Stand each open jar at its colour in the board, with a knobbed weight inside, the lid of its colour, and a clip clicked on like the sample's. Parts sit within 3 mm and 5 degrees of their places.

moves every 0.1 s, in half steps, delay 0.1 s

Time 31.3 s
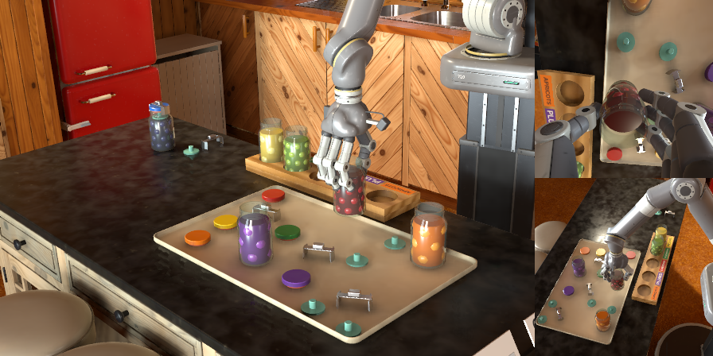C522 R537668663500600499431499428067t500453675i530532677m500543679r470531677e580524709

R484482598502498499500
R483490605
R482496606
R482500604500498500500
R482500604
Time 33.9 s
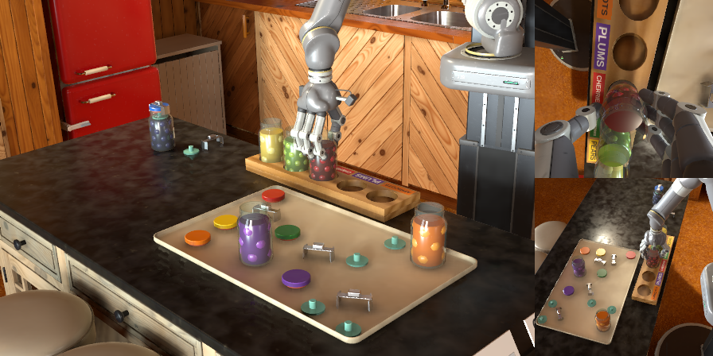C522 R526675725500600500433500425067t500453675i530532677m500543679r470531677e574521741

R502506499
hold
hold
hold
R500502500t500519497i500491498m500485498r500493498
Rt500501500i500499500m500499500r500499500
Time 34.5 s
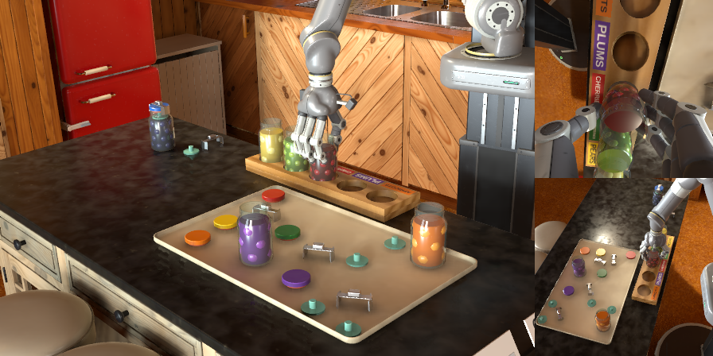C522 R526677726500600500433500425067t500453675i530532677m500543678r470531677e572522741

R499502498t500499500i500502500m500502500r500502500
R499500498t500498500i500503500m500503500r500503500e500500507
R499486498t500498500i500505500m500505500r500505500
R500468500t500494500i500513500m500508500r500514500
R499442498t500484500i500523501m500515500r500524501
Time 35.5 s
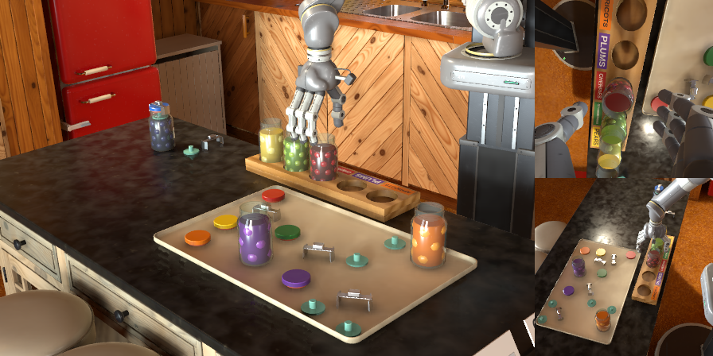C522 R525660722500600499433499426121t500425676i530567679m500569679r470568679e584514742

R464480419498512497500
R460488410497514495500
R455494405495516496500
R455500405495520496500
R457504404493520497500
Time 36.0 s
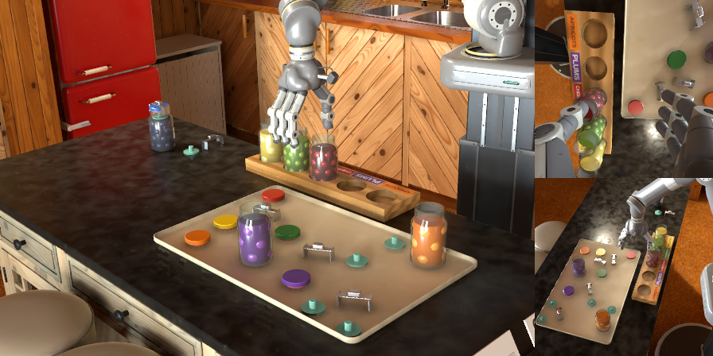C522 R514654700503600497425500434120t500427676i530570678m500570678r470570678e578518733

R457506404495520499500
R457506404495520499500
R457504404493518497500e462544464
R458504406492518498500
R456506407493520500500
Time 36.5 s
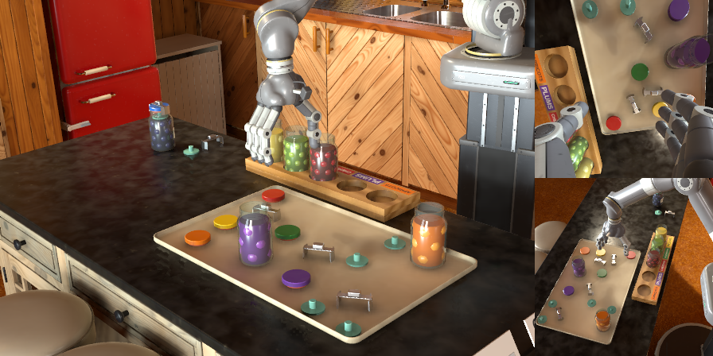C522 R502656673506600492413501450120t500427676i530570678m500570678r470570678e567530722

R458506406493520500500
R457506404493518500500
R456506407495518499500
R458506409496516500500
R460506412496510500500
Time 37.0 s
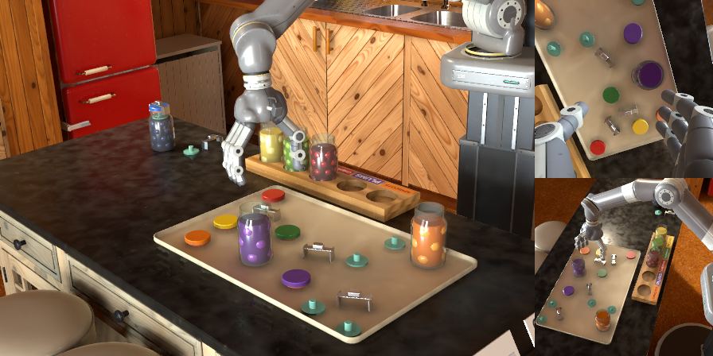C522 R491657647506599486406501467120t500427676i530570678m500570678r470570678e559546708

R466506423497506502500
R478512451
R488514477
R494510494
hold
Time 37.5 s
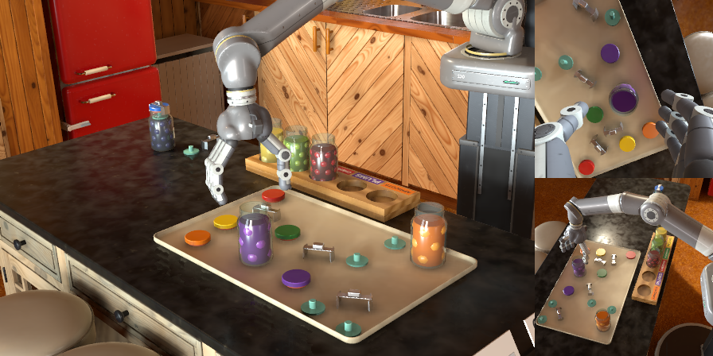C522 R483660630505599484404501472120t500427676i530570678m500570678r470570678e556563697

hold
hold
hold
R500512500t500509500i500496500m500495500r500496500
R502528499t500516500i500488500m500488500r500489500
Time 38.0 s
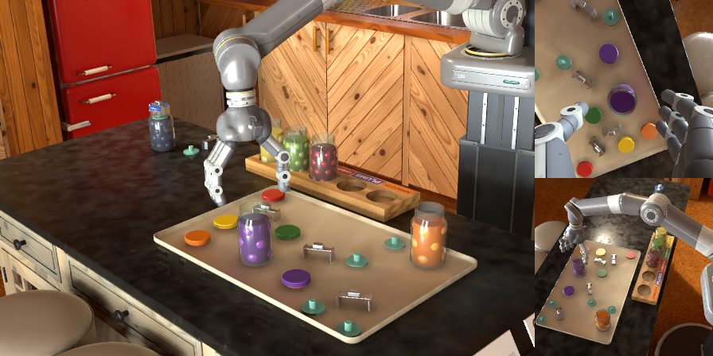C522 R483661630505599484404500472120t500427676i530570678m500570678r470570678e556563697

R502546499i500488500m500488500r500489500
R502556499t500508500i500488500m500488500r500489500
R502562499i500488500m500488500r500488500
R500558500498500501500t500502500i500488500m500488500r500488500
R500546500t500504500i500488500m500488500r500488500
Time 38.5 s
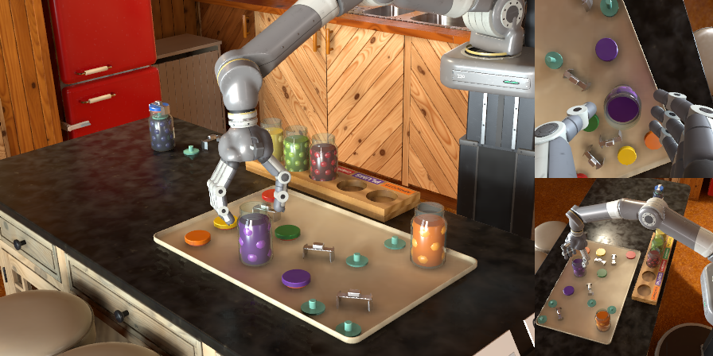C522 R483673630505599484404500472091t500441676i530555678m500555678r470556678e554570696

R501530502t500508500i500488500m500488500r500488500
R500514500t500509500i500489500m500489500r500488500
R500504500t500511500i500495500m500499500r500495500
Rt500512500i500495500m500502500r500495500
Rt500507499m500496499r500497499
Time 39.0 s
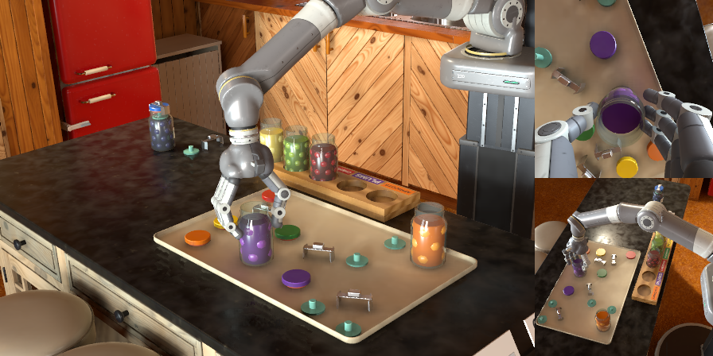C522 R483681630505598483404500472071t500448676i530539678m500542678r470540678e553574695

Rt500519497i500490498m500485498r500490498
Rt500531492i500484496m500474495r500483496
Rt500535491i500483496m500473495r500483496
Rt500538488i500482495m500468493r500482495
Rt500538489r500482496
Ri500483496
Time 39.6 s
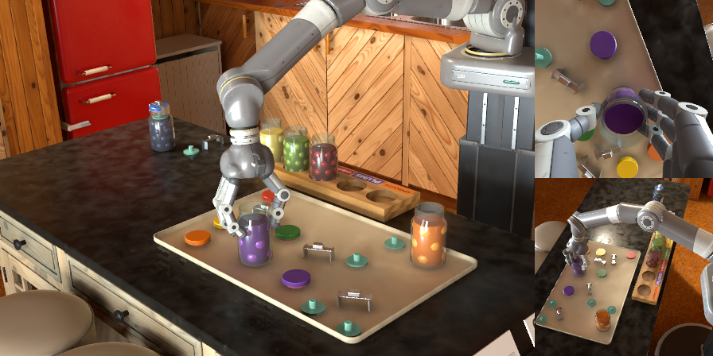C522 R483681630504598483404499472067t500453675i530532677m500543678r470532677e553573695

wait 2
R500486500
R503472505
R517462525
R536462549500498500500
R550466568500492500500e510410552
R559476576499488498500
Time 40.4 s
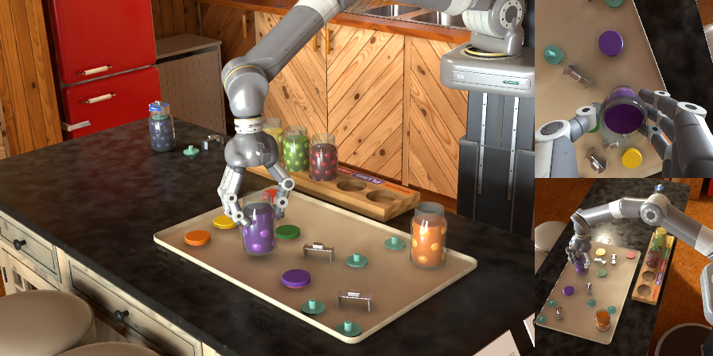C522 R487675635504598483404499471067t500453675i530532677m500544678r470532677e555562700

R562482582501486497500
R563484583502484499500
R562484582502484499500
R563484583501482497500
R562484582501482497500
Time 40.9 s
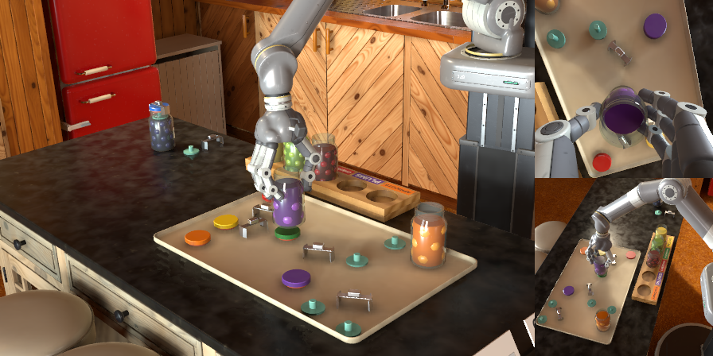C522 R504671657506598484409499459067t500453675i530532677m500543678r470532677e560541715

R561484583501484497500
R562484582501484497500
R562484582502482499500
R562486582502482499500
R562486582501484497500
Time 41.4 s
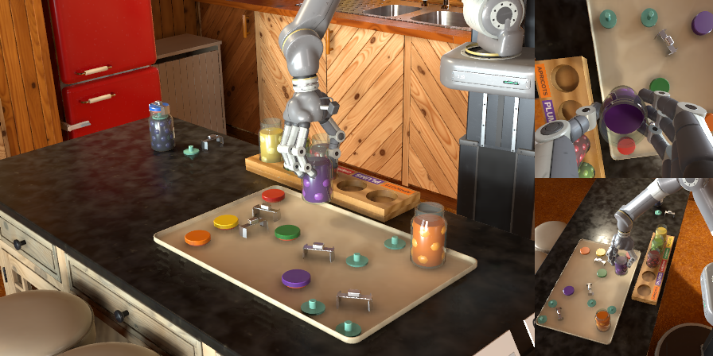C522 R521667680509598485417499444067t500453675i530532677m500543678r470532677e569527730

R561486583501484497500e533466552
R560486581502486499500e536468549
R557494576502490499500e533476541
R552504564e525486530
R532514542e506496515
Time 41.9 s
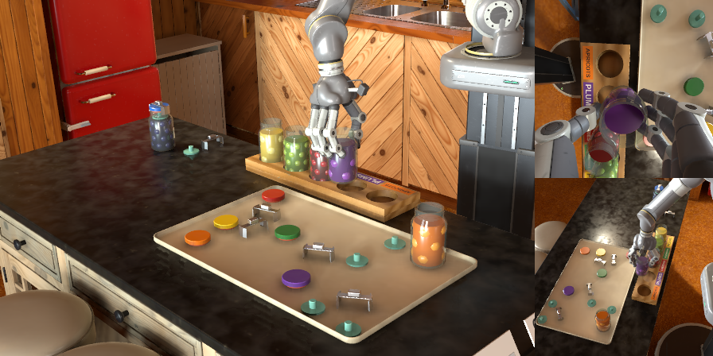C522 R538665702511599487425499433067t500453675i530532677m500543678r470532677e579517743

R513520518e490506503
R502512503e490508499
R500502500e496504498
R501496502500498500500e501500497
hold
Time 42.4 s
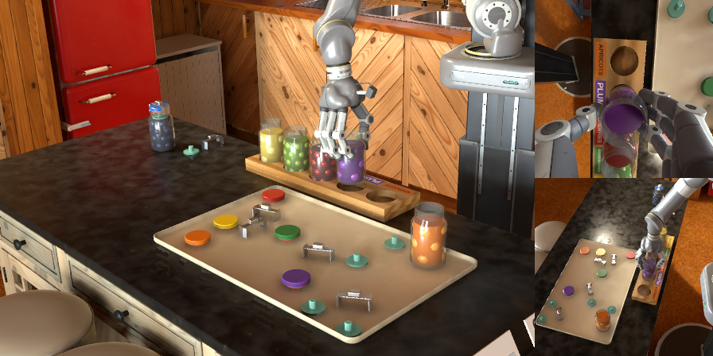C522 R542669707512598487426500433067t500453675i530532677m500543678r470532677e578517745

R500496500500500500500
hold
hold
R501504502
R501512502
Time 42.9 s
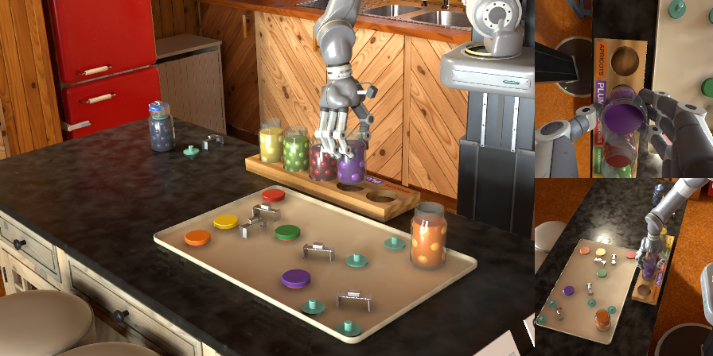C522 R542669708512598487426500433067t500453675i530532677m500543678r470532677e578517745

R500516500
R500518500
R500518500
R500518500
R498516501
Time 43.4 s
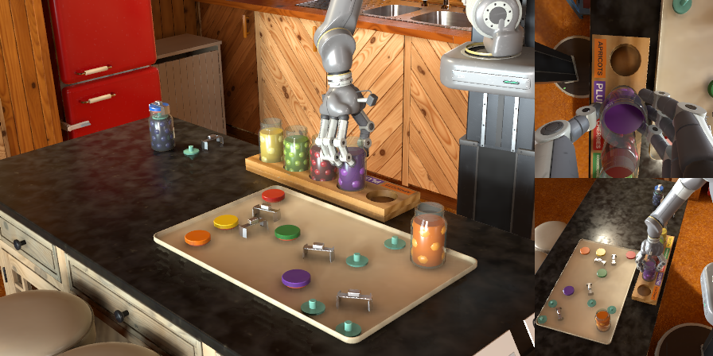C522 R542675708512598487426500433067t500453675i530532677m500543678r470532677e574520744

R501514502
hold
R500500500
hold
hold
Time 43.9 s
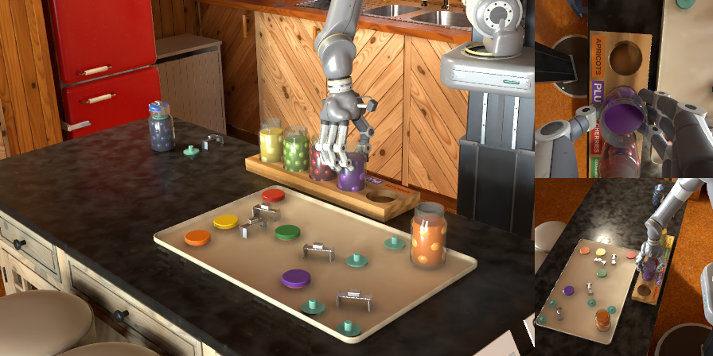C522 R543678708512598487426500433067t500453675i530532677m500543678r470532677e572522744

R499504498t500529493i500488497m500477495r500487496
Rt500510499i500496499m500492499r500496499
Rt500499500i500501500m500501500r500501500
R497500499t500498500i500502500m500502500r500503500
R498486501t500498500i500504500m500504500r500504500
R498468501t500498500i500505500m500505500r500505500
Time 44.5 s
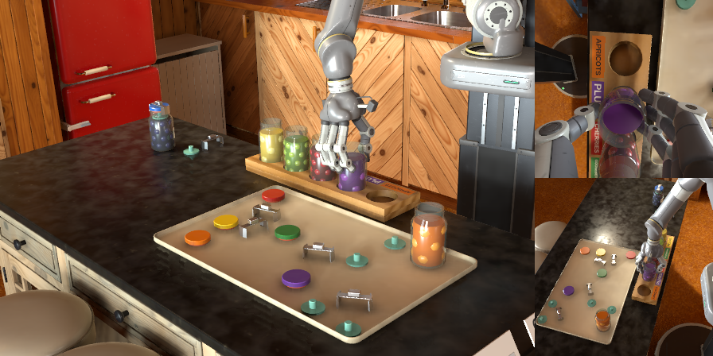C522 R543678708512598487426500433071t500450676i530533677m500544678r470533677e572522744

R501446497t500489500i500522500m500512500r500519500
R504436491t500479500i500528501m500519500r500526501
R514450464t500474500i500532501m500524500r500531501
R524470435502500499500t500484500m500516500
R531486412503498501500t500494499
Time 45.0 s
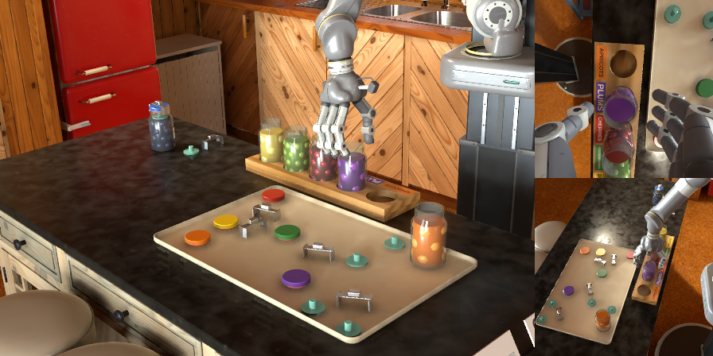C522 R543665704511598487426499433107t500433676i530560679m500563678r470558679e582515743

R536492400504498502500t500501500i500503499m500501500
R538494396505498504500
R535494395506496506500
R536494397506496506500
R538494396505496504500
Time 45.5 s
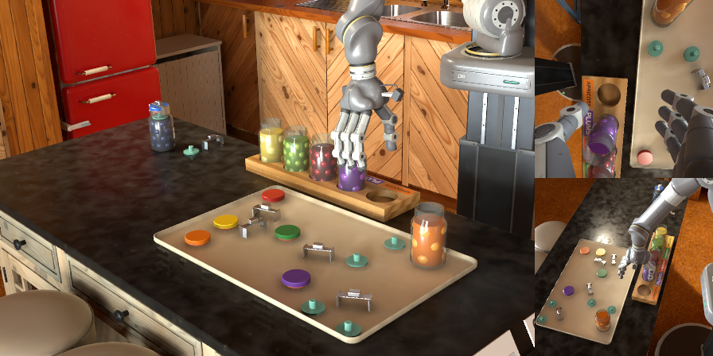C522 R553662678508599492427500431120t500427676i530570678m500571678r470570679e586514727

R536494397503498505500
R536494397503498505500e513514443
R536494397503496505500e512516442
R536492397503496505500e514518438
R535492395504496507500e516522437
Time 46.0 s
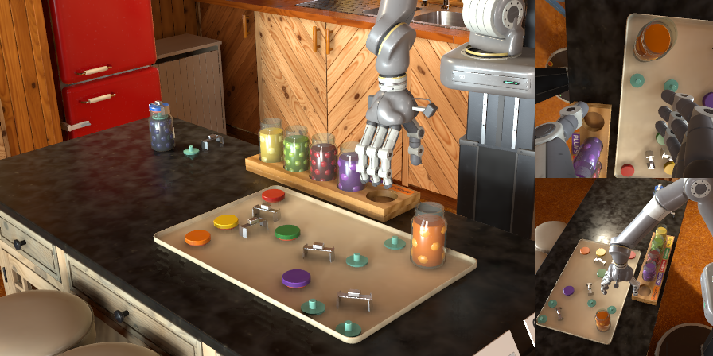C522 R563661649504600496429500429120t500427676i530570678m500571678r470570679e590517709

R535494398503498505500e516526437
R534496405502498503500e514528441
R530498417
R518506445
R508512474
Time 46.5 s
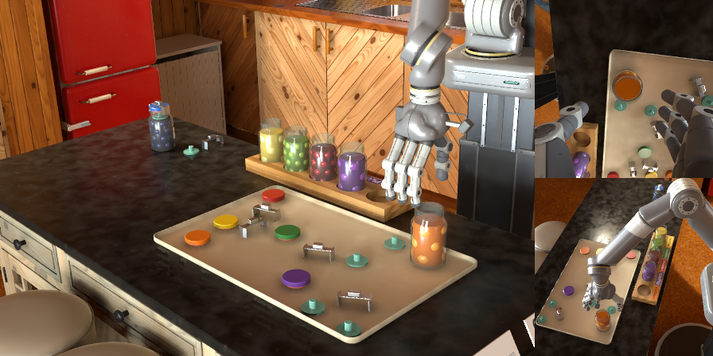C522 R572659622500600500431500428120t500427676i530570678m500571678r470570679e594524693

R503510493500500500500
hold
hold
hold
hold
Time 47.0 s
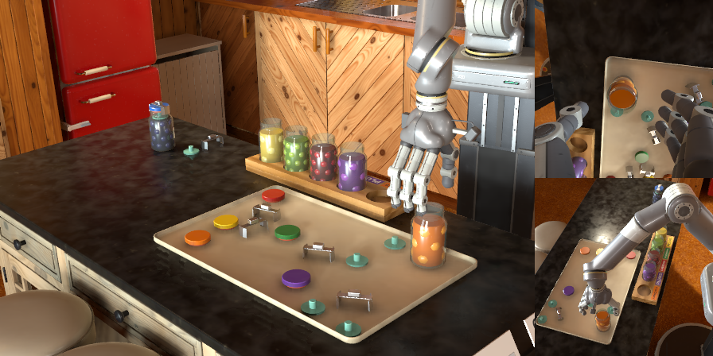C522 R573661619500600500431500428120t500427676i530570678m500571678r470570679e594526690

hold
R500512500t500506500i500495500m500497500r500497500
R500526500t500514500i500488500m500489500r500489500
R500544500t500513500i500488500
R503556501t500509500i500488500m500489500r500489500
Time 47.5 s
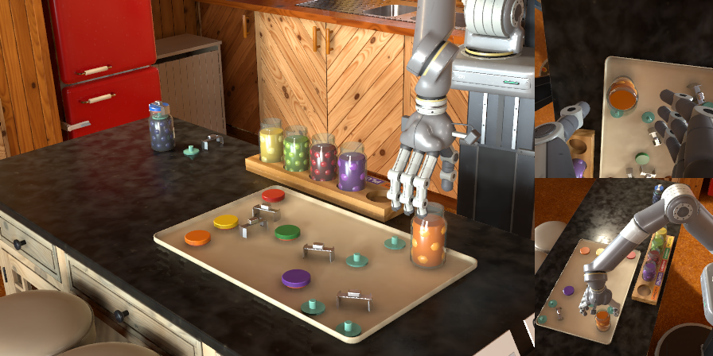C522 R573664619500600500431500428113t500432676i530566678m500567678r470567679e593528688

R503560501i500488500m500489500r500489500
R503556501t500503500i500488500m500489500r500489500
R500544500498500501500t500505500i500488500m500489500r500489500
R500530500t500508500i500488500m500488500r500488500
R500514500t500509500i500489500m500488500r500488500
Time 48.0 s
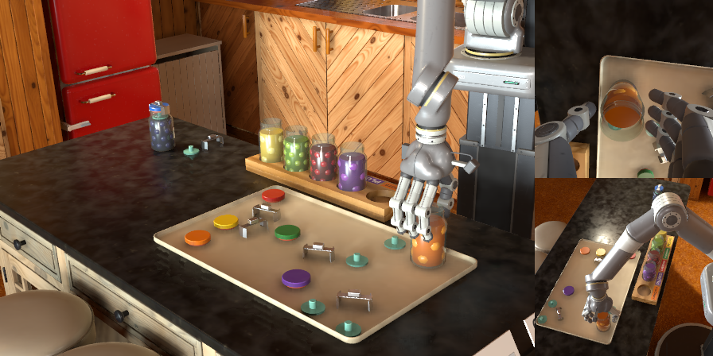C522 R574679619500600500431500428086t500441676i530548678m500550678r470550678e590535682

Rt500509500i500495500m500489500r500495500
Rt500511500i500496500m500499500r500494500
R501500502t500500499i500499500m500499500r500499500
Rt500514498i500493499m500491498r500492498
Rt500527494i500486497m500481496r500485496
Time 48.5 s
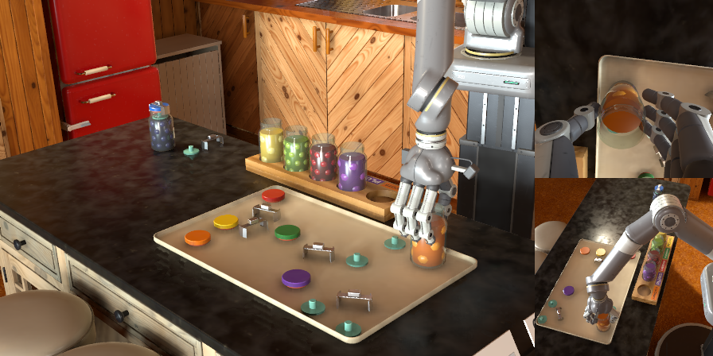C522 R574680619500600500431500428071t500450676i530538678m500544679r470539679e590536681

Rt500539490i500481495m500476495r500480495
Rt500536490m500474494
Rt500539489i500482496m500470493r500483496
Rm500469493
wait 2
R500484500
R498470504
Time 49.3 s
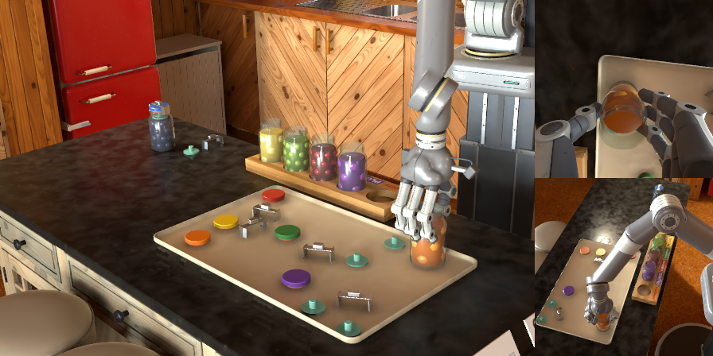C522 R574681619500600499431500428067t500453675i530531677m500543678r470531677e590536681

R495458519
R492450542
R487456568t500537489i500483495m500470493
R480466588500498500500
R479478598
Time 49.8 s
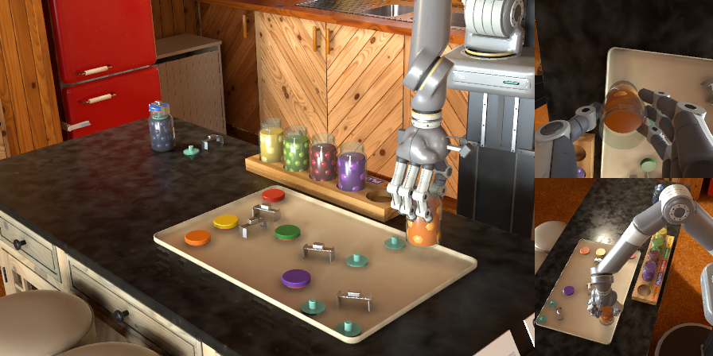C522 R572671628500600499431499428067t500453675i530531677m500543678r470532677e592527690

R478484599
R479486601502498499500
R480486600
R480486600
R479486598
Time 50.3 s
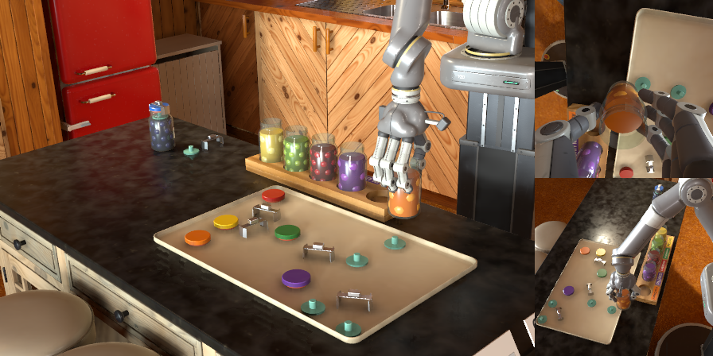C522 R566667655500600499432499426067t500453675i530531677m500543678r470531677e592517707

R479486598502498499500
R479488598
R480496591
R484506579
R490514550
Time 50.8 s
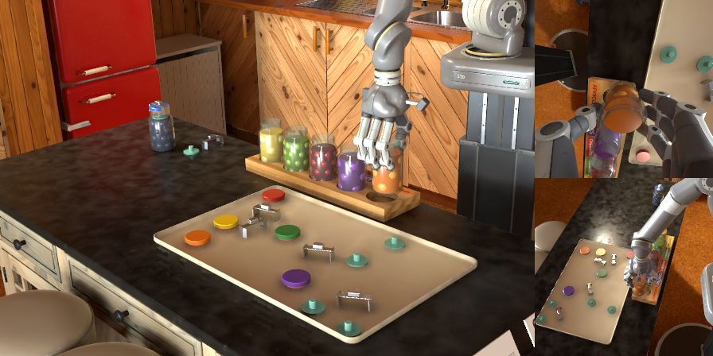C522 R560665682500600499433500426067t500453675i530531677m500543678r470531677e593511722

R494518522e480510502
R498512504e485508498
Re496504498
hold
hold
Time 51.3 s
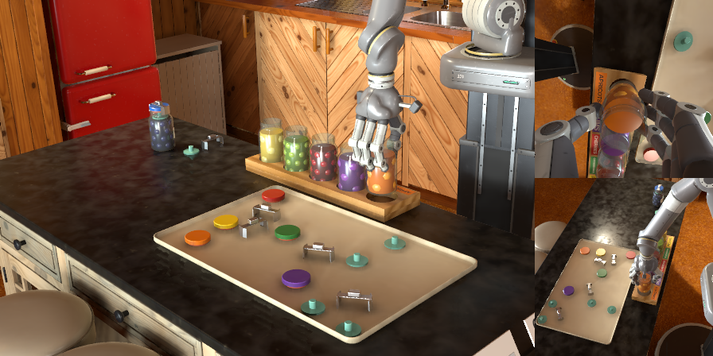C522 R559669689501600500433500426067t500453675i530531677m500543678r470531677e589513724

hold
hold
hold
R501504502
R502512503
